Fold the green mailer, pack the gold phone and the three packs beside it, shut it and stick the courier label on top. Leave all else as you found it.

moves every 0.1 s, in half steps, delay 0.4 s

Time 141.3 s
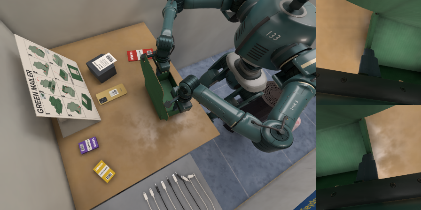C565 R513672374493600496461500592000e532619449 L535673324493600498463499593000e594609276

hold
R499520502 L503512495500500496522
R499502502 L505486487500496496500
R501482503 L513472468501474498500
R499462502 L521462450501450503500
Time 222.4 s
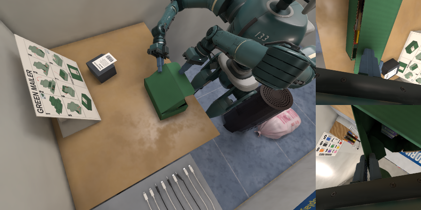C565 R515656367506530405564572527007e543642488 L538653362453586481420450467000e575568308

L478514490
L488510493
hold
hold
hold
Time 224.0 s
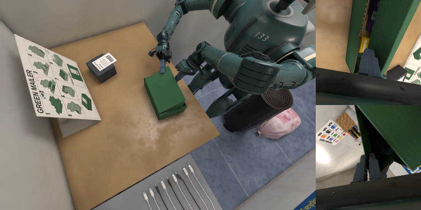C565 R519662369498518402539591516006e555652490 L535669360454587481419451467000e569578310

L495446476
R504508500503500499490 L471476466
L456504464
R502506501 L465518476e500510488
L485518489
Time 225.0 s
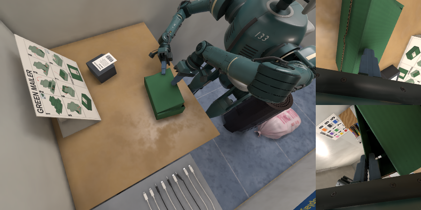C565 R520664369496515401532594513005e557654490 L531661352454587482419450468000e575573302

R502512508
R496506519
R487504539
R482502556
R478502568
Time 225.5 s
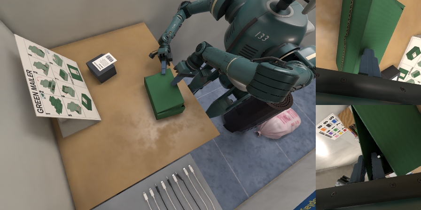C565 R520665369497515401532594514019e558655490 L531661352454587481419450468000e575573302

R479500566501502498500 L498502499500502500500
R485490547510508487500 L497506498500508500500
R493480526518514476500 L497512496500514500500
R497476514524518470500 L501522498
R499476513526520469500 L504530500500504500500
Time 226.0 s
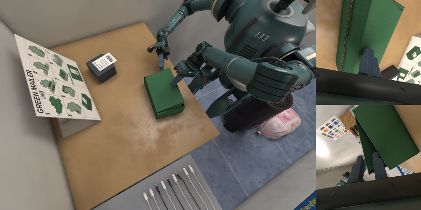C565 R516666384497516401533593514020e565651497 L531661352454587482419450469000e575573302

R497474517526520471500 L506532501
R499474518524518470500 L506532501
R499476518523518467500 L504530500
R499476518525520468500 L503528502
R500476516524520470500 L502524501
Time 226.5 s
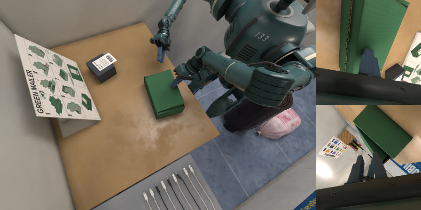C565 R515661389489535407555580524020e558632505 L532666352452587485417450474000e574576300

R500478516522518473500 L502522501
R501486510514512483500 L500518500
L500518500
L500518500
L500518500e495508504
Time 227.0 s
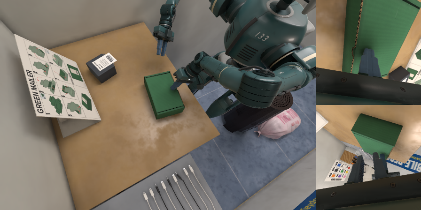C565 R515653394487559421580553527020e554618506 L533673353452586485417450474000e571582301

L500518500e496504503
Le495506504
hold
L500516500
R497502501 L500506500
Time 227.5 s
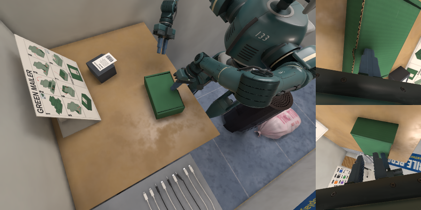C565 R515653395487562422582551526020e553618506 L533674353451586485418449474000e571582302

L500492500
L500476500
L500460500
L500458500
L500468500
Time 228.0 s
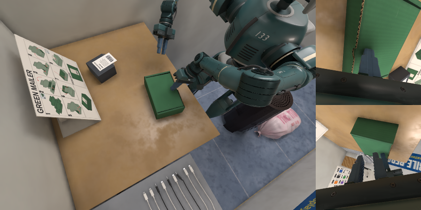C565 R515653395487561422582550526020e553618506 L533673353452587485417450474000e571581302

L500482500
hold
hold
hold
R468502505509504509524 L501492473500504496500
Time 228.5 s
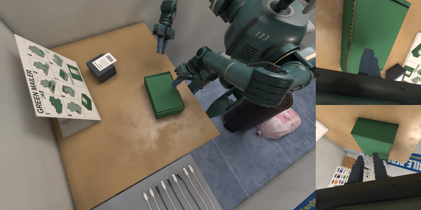C565 R515653395487561422582550526020e553618506 L533665353452587485417450474000e574576300

R433506513516508520500 L502480446501510489500e544480449
R407506519522512531500 L503472424503512483500e563476432
R393508523526516535500 L504468415502514480500e571482430
R385508525529518539500 L504466411500516479500e575488432
R382508526529518539500 L506466407501518478500
R381506528530516540500 L506466407501518478500
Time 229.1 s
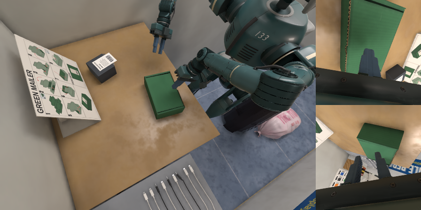C565 R508653396480565426579555527033e552620504 L533663347455588487415453477000e579574295

R384502527529516539500 L506464407501516478500
R392502525527516538500 L506464407501516478500
R405502523524514534500 L505464409502518480500
R423502519519512527500 L507466410502518480500
R441500515516510520500 L506466412500516479500e520504488
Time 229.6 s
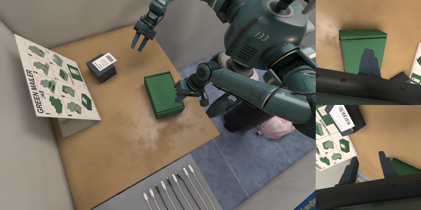C565 R478655403448569449562571533044e544628496 L534654323471595494405470490000e598572277

R466500508509506512500 L505468421499514481500e512500495
L505472429500514484500e506502497
L505476438502512485500e501502498
L503480449500508488500
L500488470499506493500
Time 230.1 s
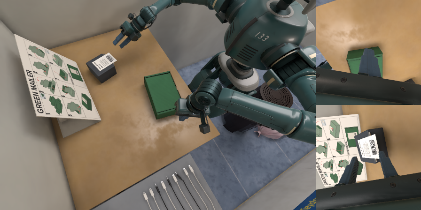C565 R454655409425559471545578542044e537634487 L535643297490600499401490505000e609575269

hold
L500500500
hold
R498504499
R494522494
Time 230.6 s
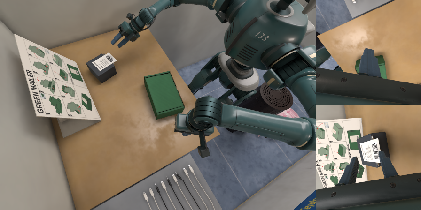C565 R454655409424559471545579542044e537634487 L536638284500600500401500514000e609576269

R488544489500498500500
R482560483
R477566480
R472552473
R466528467
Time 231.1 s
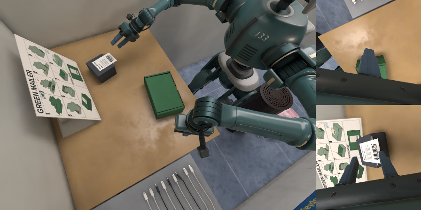C565 R453659408424559471545579542044e537636485 L536638284500600500401500514000e609576269

R469508469
R479502477
R488496489
R498494499500500500482
R504488505
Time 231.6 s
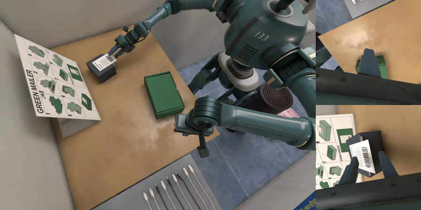C565 R445671401425559471545579543044e534642475 L536638284500600500401500514000e609576269

R504486505
hold
R500498500
R502500501500500500474
hold
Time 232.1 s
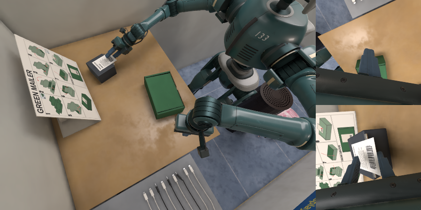C565 R444669400425559471545579543029e533641474 L536638284500600500401500514000e609576269

hold
hold
R500498500
R498484499
R497468498
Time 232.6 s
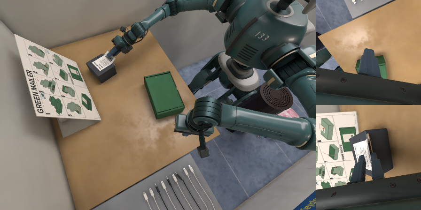C565 R444668400425559471545579543004e533641475 L536638284500600500401500514000e609576269

R495450497
R497438498
R497434498
R499438497
R499450497
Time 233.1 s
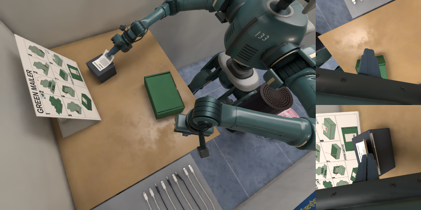C565 R444664400425559471545579543000e532639474 L536638284500600500401500514000e609576269

R498462499
R498480499
hold
R500500500
hold
